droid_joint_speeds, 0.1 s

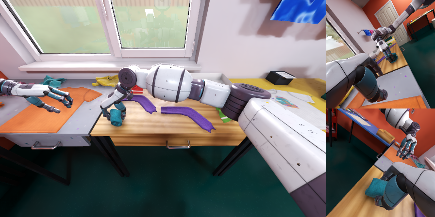R joints 115 13 -82 90 93 -60 -23, 673 253 791, -1 1 -100, -11 99 1, 30, tips 21 30 153, 30 79 154, 6 81 154. L joints 105 80 -71 80 145 -74 -85, 689 526 849, 11 -36 -93, -26 89 -37, 50, tips 21 -23 154, 30 -93 155, 5 -93 155. Torso joints 266. Base. Head 0 42. Camera 265 0 1221, 74 0 -67, 0 -100 0

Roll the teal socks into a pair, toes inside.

[0.01, 0.00, 0.01, 0.00, 0.01, -0.02, 0.01, 0.76, 0.000, 0.000, 0.000, 0.000, 0.000, 0.000, 0.000, 0.000, 0.000, 0.00, 0.00, 0.00, 0.00, 0.00, 0.00, 0.00, 0.58, 0.000, 0.000, 0.000, 0.000, 0.000, 0.000, 0.000, 0.000, 0.000, 0.000, 0.000, 0.000, 0.00, 0.00, 0.00]
